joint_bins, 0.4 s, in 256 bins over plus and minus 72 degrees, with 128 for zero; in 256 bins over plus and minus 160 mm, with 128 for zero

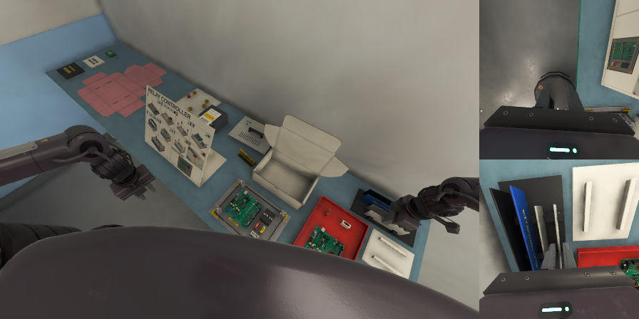R joints 80 77 -120 83 -50 3 34, 373 -520 58, 0 0 -100, -89 47 1, 14. L joints 97 95 -123 125 -68 -15 -10, 289 380 148, 0 0 -100, 80 -60 0, 30. Torso joints 846. Base. Head 10 58. Camera 122 11 743, 52 9 -85, 17 -99 0

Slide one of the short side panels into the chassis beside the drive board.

126 126 128 127 131 128 129 32 128 128 128 128 128 128 128 69 128 128 128 128 128 128
